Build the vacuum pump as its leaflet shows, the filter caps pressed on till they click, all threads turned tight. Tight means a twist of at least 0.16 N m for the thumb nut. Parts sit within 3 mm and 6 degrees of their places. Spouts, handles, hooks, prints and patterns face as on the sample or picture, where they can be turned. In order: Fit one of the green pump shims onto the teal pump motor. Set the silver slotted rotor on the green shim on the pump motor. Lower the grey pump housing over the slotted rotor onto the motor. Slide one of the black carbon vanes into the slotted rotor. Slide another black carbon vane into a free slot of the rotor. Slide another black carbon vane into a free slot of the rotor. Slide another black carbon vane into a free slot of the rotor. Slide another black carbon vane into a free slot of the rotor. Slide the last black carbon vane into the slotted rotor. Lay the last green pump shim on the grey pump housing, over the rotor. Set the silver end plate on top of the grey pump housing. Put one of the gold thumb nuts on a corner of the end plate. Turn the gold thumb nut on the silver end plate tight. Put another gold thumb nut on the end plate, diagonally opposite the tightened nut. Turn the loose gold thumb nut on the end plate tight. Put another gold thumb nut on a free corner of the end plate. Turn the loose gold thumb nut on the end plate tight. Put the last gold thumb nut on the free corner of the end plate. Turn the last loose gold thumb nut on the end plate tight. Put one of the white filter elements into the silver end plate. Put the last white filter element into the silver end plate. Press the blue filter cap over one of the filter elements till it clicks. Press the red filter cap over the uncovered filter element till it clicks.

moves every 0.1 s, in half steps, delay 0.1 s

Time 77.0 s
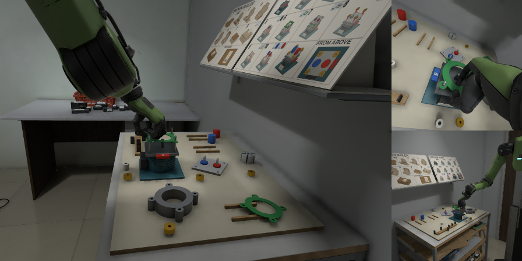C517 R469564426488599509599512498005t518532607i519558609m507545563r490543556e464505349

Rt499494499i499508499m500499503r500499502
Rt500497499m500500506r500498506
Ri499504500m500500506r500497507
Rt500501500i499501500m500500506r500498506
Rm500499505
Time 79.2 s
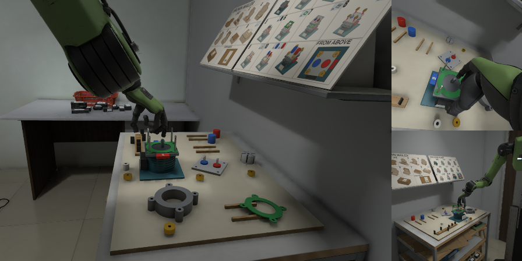C517 R469557426491599510600509497079t517496624i521601626m505579624r490540566e465504349

Ri503505499m502527502
Rm500510499
Rt499499500
hold
R507490505498500498500t500508501i500492500m500492499
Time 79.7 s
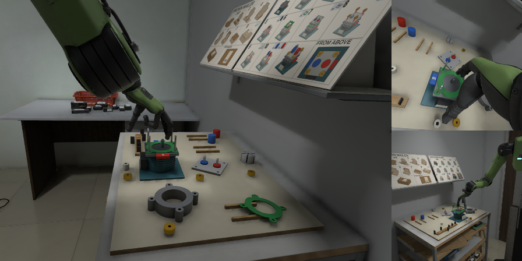C517 R469557426491599509600509497096t515488623i524604625m506606625r490540566e465504349

R519474514497502494500t500514502i500488501m500488500
R535464528495502489500t500514501i500488500m500488500
R552460540493502487500i500496499m500489500
R563462547491504487500i500496500m500495500
R569468550491504489500i500497500m500496500
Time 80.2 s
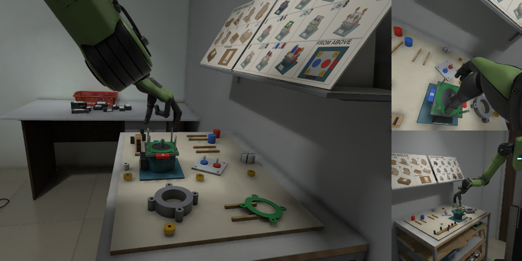C517 R482547435502600503600498494070t515505625i524590625m506590625r490540566e469501360

R571472548493504489500t500501498
R571470546495504491500t500499500i500496500m500496500
R571466546497504492500t500502500i500499500m500499500
R570464542497504494500
R570460540494504495500i500501500
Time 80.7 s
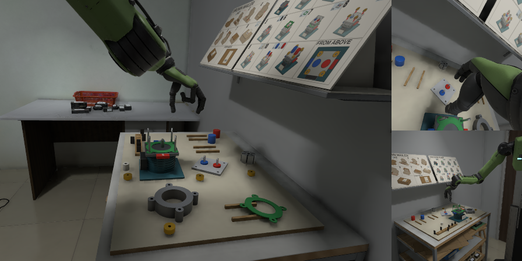C517 R500540447508600498599491491066t515506625i524587625m506587625r490540566e473495375

R570458538496502496500i500501500
R563462531498502496500
R550472522498502498500
R533482512
hold
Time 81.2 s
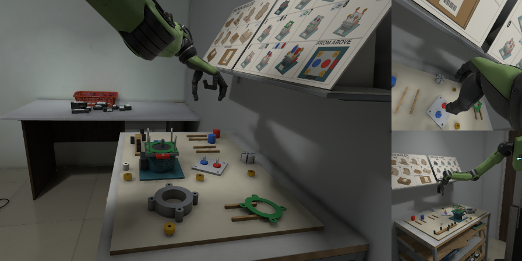C517 R516531454510599495599489489066t515506625i524588625m506587625r490540566e476488385

R502498500
hold
hold
R498502500
R498510500e500510500
R498522500e500522500
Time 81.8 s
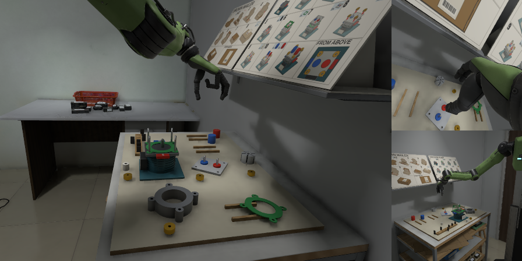C517 R515532454511599495599489489066t515506624i524588625m506587625r490540566e476489385

R500532500e500534500
R500540500e500540500
R500548500e498544500
R500554502e498546500
R498550502e498546500
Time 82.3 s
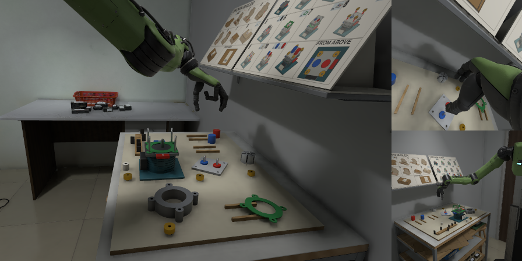C517 R516544454510599495599489489066t515506624i524588625m506587625r490540566e476500385

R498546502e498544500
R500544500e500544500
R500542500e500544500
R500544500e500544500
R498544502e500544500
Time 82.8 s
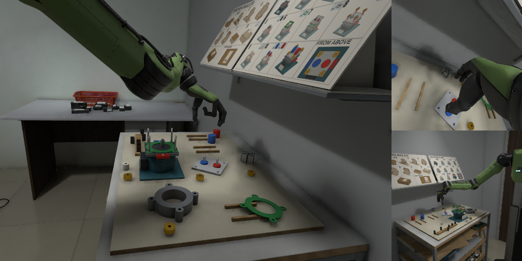C517 R516557454510599496599489489066t515506624i524588625m506587625r490540566e476513385

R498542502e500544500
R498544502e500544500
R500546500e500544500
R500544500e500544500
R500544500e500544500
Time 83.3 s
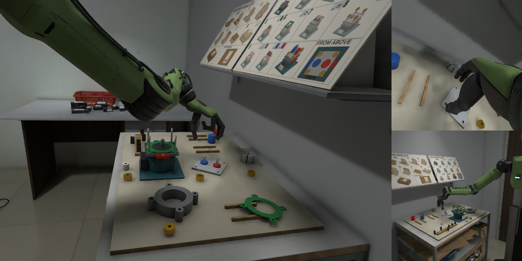C517 R515569454510599496599489489066t515506624i524588625m506587625r490540566e475525385

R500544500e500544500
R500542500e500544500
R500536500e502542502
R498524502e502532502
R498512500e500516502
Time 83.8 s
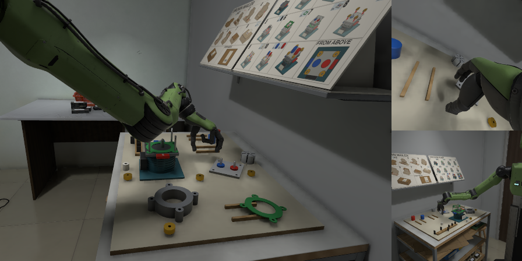C517 R515580455510599495599489489066t515506624i524588625m506587625r490540566e476537385

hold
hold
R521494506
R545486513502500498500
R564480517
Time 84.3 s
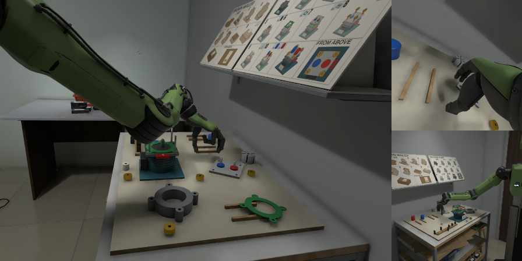C517 R520578456511599496599488489066t515506624i524588625m506587625r490540566e477535387

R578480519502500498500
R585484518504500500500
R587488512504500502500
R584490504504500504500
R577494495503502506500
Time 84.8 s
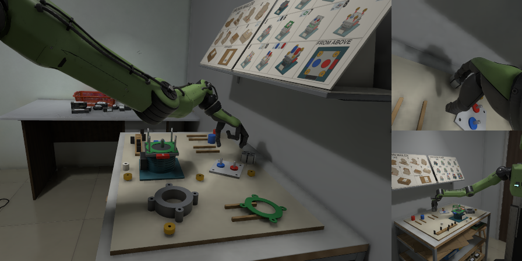C517 R545574459508600498599492488066t515506624i524588625m506587625r490540566e479525397

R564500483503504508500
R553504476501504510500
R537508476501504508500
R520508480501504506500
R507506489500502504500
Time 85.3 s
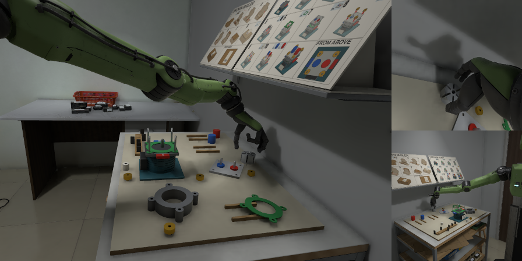C517 R555576454500600499599500485066t515506624i524588625m506587625r490540566e480513404

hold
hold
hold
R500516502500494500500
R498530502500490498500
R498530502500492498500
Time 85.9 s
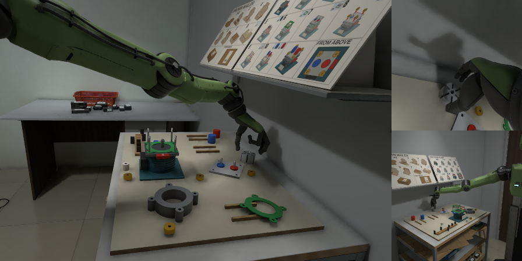C517 R555578454500600499599500488066t515506624i524588625m506587625r490540566e480514404

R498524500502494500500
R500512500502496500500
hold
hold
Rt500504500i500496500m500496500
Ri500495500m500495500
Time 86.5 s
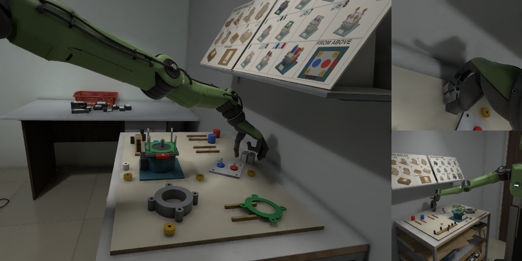C517 R555583454500600500600500492065t515507624i524587625m506586625r490540566e479514405

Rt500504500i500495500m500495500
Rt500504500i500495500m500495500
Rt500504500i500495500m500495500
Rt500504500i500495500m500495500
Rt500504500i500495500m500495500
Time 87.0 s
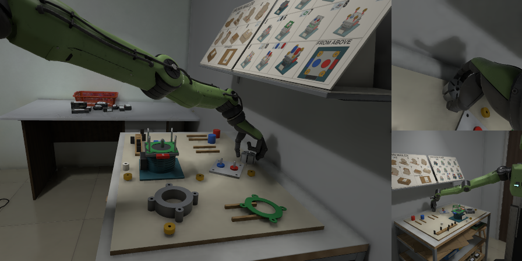C517 R555583454500600500600500492051t515513624i524579625m506579625r490540566e479514405

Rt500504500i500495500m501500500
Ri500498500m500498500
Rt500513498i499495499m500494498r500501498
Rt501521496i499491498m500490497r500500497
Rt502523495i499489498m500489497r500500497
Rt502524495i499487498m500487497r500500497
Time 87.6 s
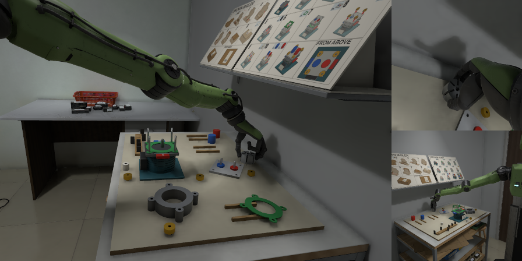C517 R555583454500600500600500492045t515516624i524576625m506576625r490540563e479514405

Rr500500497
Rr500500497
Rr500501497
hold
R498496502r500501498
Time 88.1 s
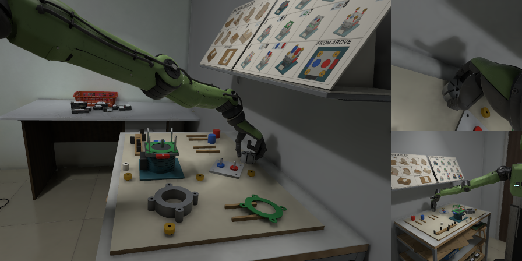C517 R555583454500600500600500492045t515516624i524575625m506576625r490541558e479514405

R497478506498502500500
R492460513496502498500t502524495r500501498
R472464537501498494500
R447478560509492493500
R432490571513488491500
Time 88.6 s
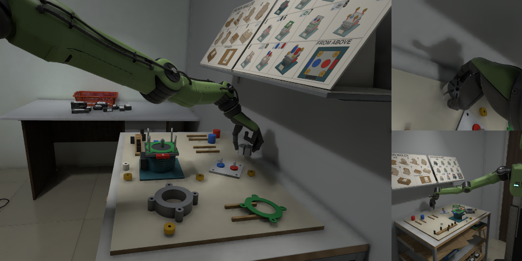C517 R549576462504600501600496493045t515516624i524575625m506576625r490542556e478518403

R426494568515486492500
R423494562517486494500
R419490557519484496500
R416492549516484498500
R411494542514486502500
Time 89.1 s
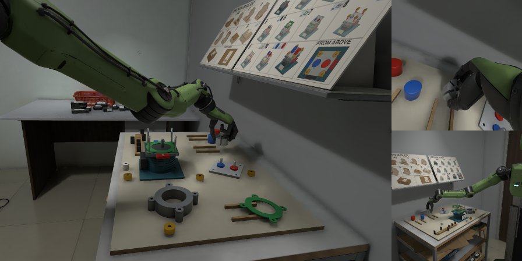C517 R528575479508598517599490506045t515516624i524575625m506576625r490542556e474530398

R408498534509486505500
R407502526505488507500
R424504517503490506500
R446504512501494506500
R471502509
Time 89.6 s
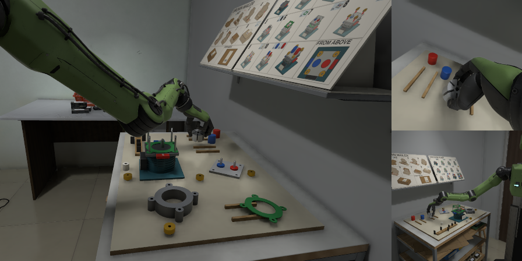C517 R506575485501597523599495515045t515516624i524575625m506576625r490542556e468537396

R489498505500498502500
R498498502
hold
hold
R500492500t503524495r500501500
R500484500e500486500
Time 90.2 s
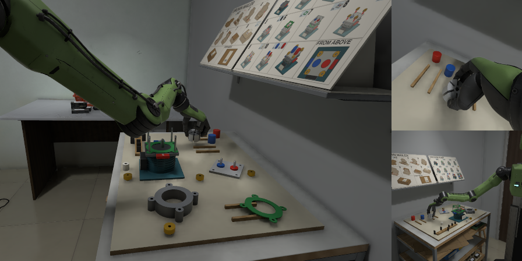C517 R505575485501597523599495516045t515516624i524575625m506576625r490542556e468537397

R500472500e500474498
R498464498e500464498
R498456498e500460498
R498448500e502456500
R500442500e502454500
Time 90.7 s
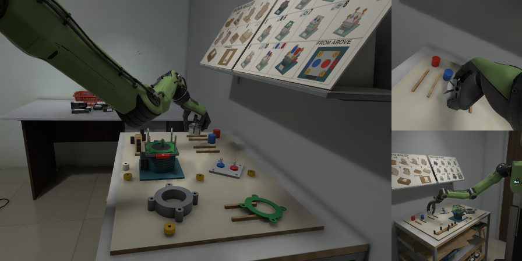C517 R505566485501597523599495516045t516516624i524575625m506575625r490543556e468527397

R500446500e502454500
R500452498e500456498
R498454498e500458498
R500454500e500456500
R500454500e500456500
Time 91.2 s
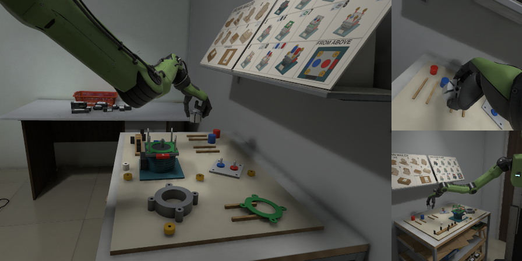C517 R505552485501597523599495516045t516516624i524575625m506575625r490543556e468514397

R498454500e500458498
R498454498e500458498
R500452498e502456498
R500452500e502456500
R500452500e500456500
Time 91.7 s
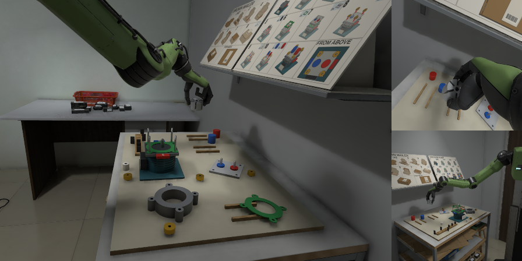C517 R505540485501597523599495516045t516516624i524575625m506575625r490543556e468502397

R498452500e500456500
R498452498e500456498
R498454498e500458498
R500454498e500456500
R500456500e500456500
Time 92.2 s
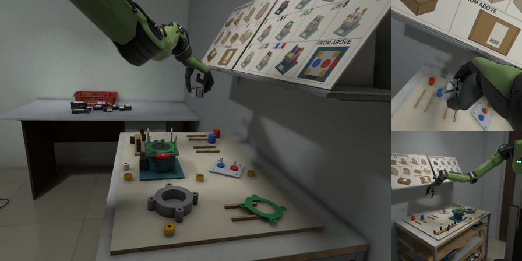C517 R505528485501597523599495516045t516516624i524575625m506575625r490543556e468489397

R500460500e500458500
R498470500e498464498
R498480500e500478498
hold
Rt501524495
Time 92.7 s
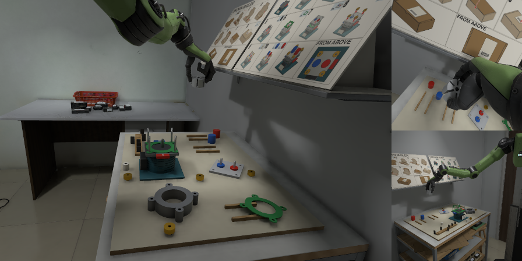C517 R505520485501597523599495516045t516516624i524575625m506575625r490543556e468482396

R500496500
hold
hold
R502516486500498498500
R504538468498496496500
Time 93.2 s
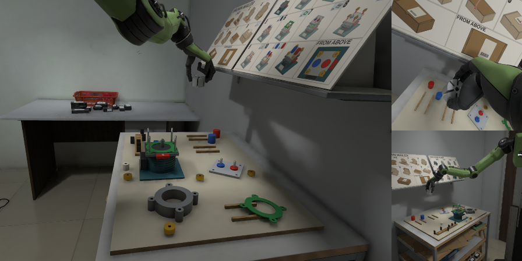C517 R506521485502597523598494517045t516516624i524575625m506575625r490543556e468482395

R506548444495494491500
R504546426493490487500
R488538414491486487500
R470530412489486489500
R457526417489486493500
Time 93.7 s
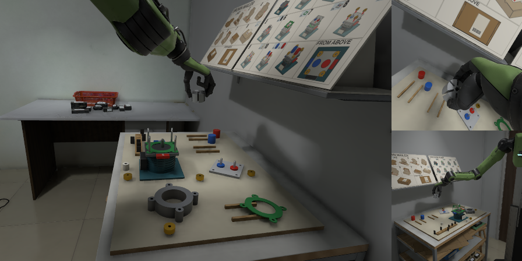C517 R504533464510598516595486527045t516516624i524575625m506575625r490543556e475487375

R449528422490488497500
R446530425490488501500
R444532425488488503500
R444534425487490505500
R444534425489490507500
